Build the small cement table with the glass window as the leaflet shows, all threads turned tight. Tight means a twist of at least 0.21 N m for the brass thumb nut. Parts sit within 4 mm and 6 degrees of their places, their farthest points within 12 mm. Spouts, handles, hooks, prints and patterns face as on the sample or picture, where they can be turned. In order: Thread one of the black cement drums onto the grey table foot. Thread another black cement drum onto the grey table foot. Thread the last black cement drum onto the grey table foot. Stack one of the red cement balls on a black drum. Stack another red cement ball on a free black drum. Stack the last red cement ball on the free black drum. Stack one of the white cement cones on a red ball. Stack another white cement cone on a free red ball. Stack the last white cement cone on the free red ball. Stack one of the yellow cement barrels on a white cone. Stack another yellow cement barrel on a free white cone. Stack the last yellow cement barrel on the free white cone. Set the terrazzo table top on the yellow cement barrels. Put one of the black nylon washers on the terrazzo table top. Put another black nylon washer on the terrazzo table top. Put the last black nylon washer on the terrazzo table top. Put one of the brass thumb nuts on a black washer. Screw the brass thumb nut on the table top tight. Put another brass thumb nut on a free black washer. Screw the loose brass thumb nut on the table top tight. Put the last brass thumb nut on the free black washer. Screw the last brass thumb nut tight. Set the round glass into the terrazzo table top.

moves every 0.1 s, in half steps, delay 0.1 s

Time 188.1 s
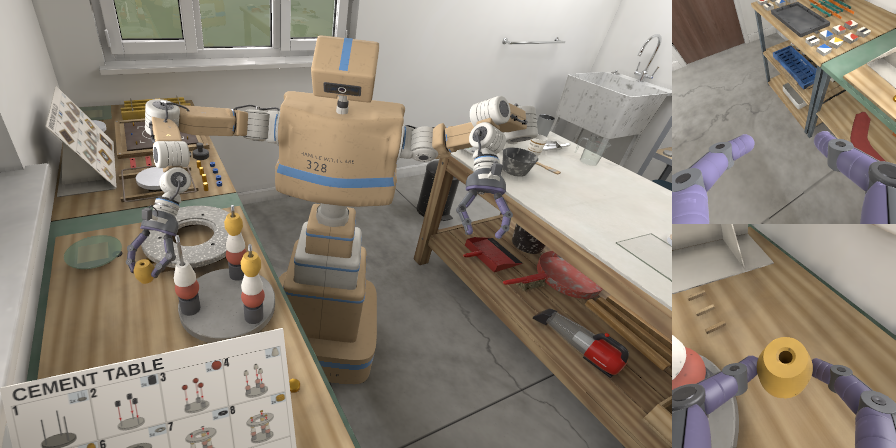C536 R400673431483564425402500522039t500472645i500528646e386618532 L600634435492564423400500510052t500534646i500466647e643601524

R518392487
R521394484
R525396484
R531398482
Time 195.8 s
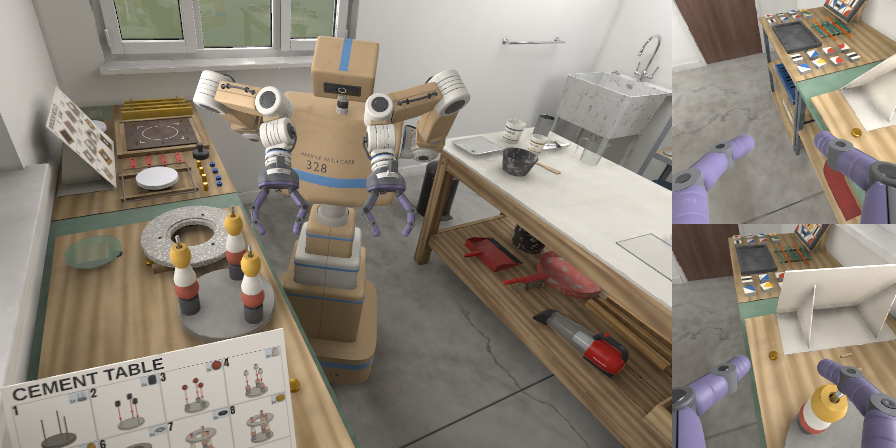C536 R483634424511557419401500487058t500463646i500537646e431592512 L545634429511557419401500487052t500534646i500466647e582579510

L504498502
L502498503
hold
hold
B499500495
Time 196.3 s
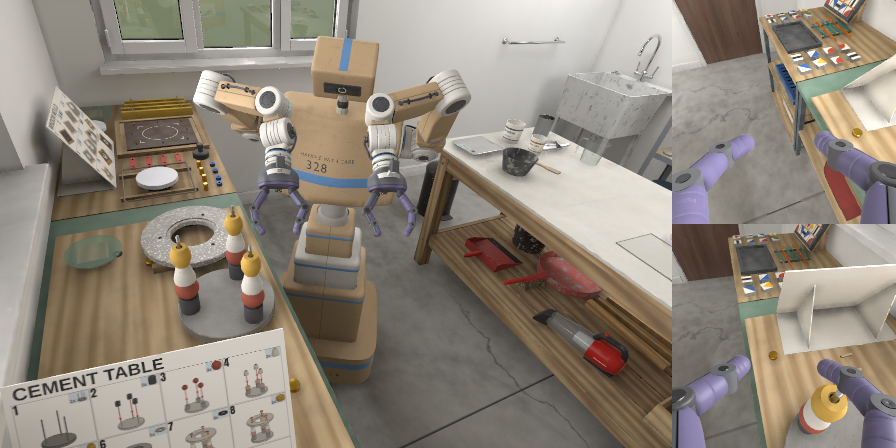C536 R483634424511557419401500487058t500463646i500537646e431592512 L545633429511557419401500487052t500534646i500466647e583579510

B497499485
B495499474
B493498464
B491498453
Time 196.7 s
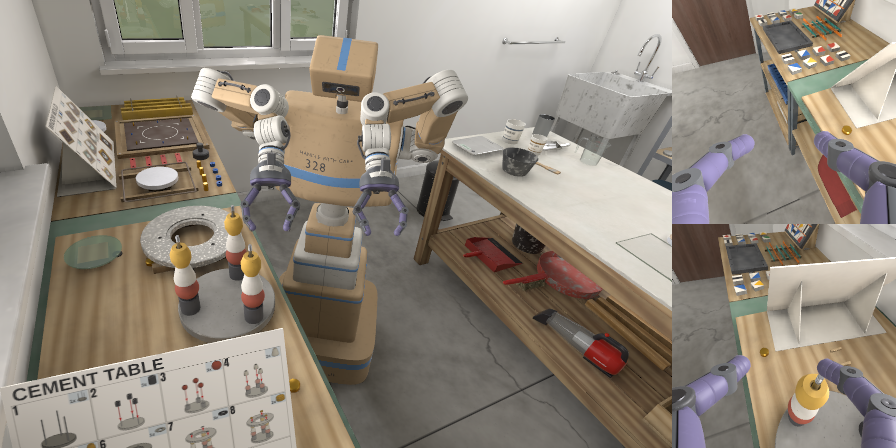C536 R473634429505557418400500494058t500463646i500537646e427592520 L535633430505557418400500493052t500534646i500466647e578579508

B490497445
B488497436
B487497430
B486497426
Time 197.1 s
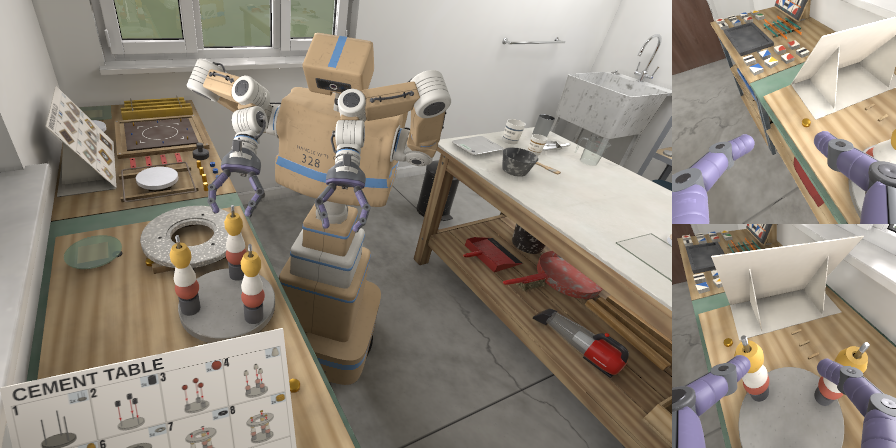C536 R444634447488557419401500514058t500463646i500537646e419592543 L505633435488557419401500514052t500534646i500466647e565579503

B485497422
B484497418
B484497418
B484496418
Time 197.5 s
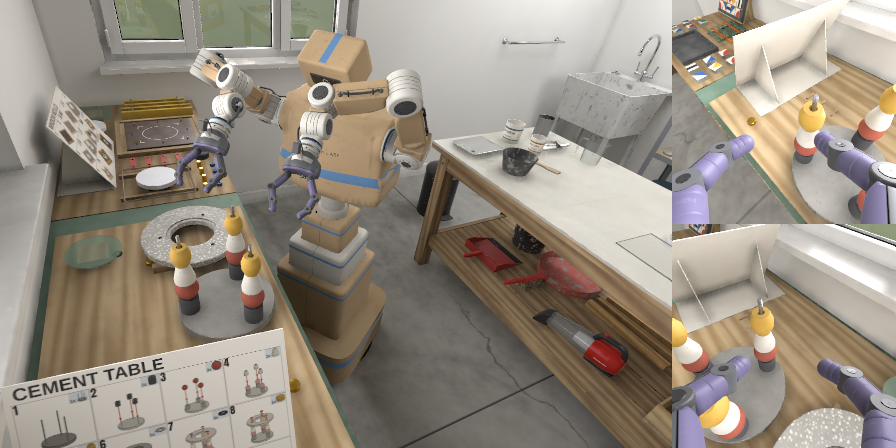C536 R416634475469557424407500537058t500463646i500537646e415592573 L473633449470557424407500537052t500534646i500466647e548579501

B485496421
B486497426
B487498431
B488497436
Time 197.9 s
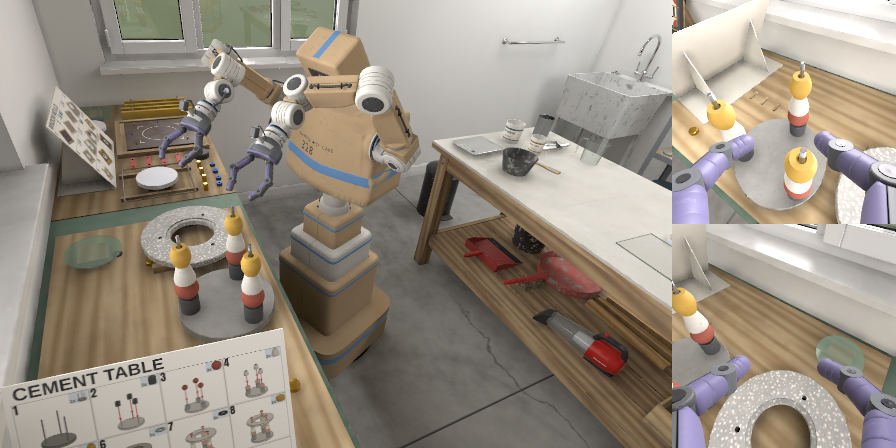C536 R399634502455557431416500554058t500463646i500537646e417592602 L450633465456557431416500554052t500534646i500466647e531579502

B489497444
B491498455
B493499464
B495499473
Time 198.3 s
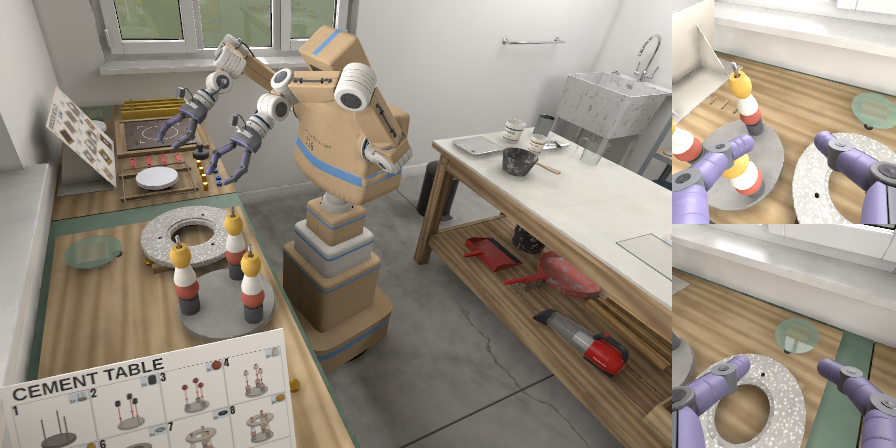C536 R390634523446557438425500566058t500463646i500537646e422592620 L436633480446557438424500566052t500534646i500466647e521579505

B497499485
hold
hold
hold
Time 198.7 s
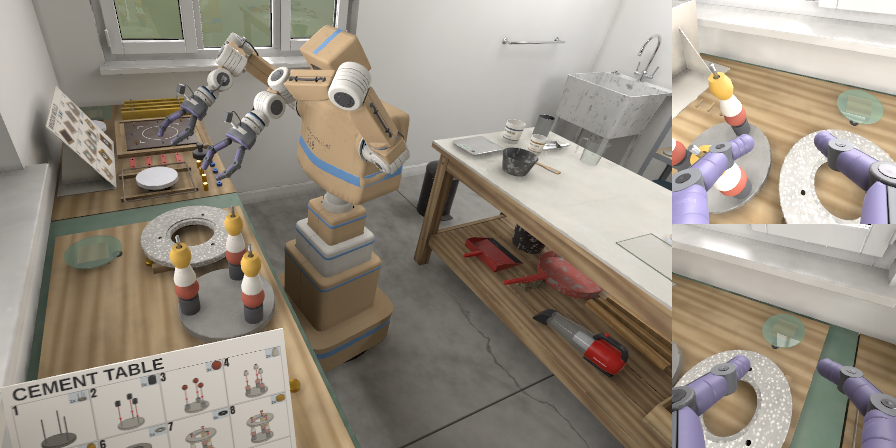C536 R389634528444557440426500568058t500463646i500537646e424592623 L433634482445557440426500568052t500534646i500466647e519579506

hold
hold
R504506502t500496500i500504500 L502508503t500504500i500496500
R503520500t500484500i500516500 L499522506t500516500i500484500
